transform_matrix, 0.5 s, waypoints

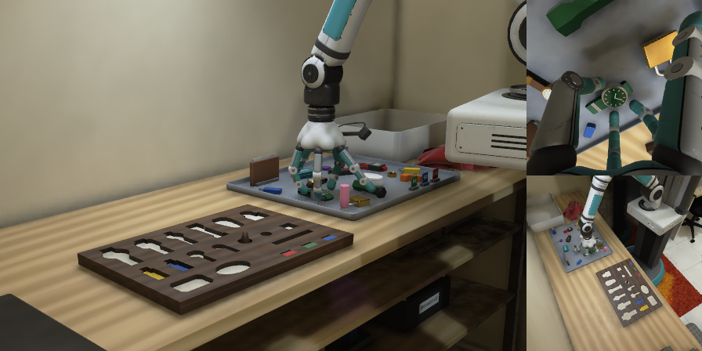R 524 -92 810, 0 0 -100, 26 97 0, 52, tips 0 -35 146, 112 -37 130, 20 27 146, -20 27 146, -112 -37 130. Base. Camera -108 1140 1179, 52 -82 -24, -85 -53 -1
matrix: -0.966 0.258 -0.002 0.524 0.258 0.966 0.000 -0.092 0.001 -0.001 -1.000 0.810; gripper: 0.052; thumb: 0.000 -0.035 0.146; index: 0.112 -0.037 0.130; middle: 0.020 0.027 0.146; ring: -0.020 0.027 0.146; little: -0.112 -0.037 0.130
base: 0.000 0.000 0.000

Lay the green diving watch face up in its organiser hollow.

matrix: -0.966 0.258 -0.001 0.524 0.258 0.966 -0.001 -0.092 0.001 -0.001 -1.000 0.801; gripper: 0.053; index: 0.113 -0.037 0.129; middle: 0.020 0.028 0.146; ring: -0.020 0.028 0.146; little: -0.113 -0.037 0.129
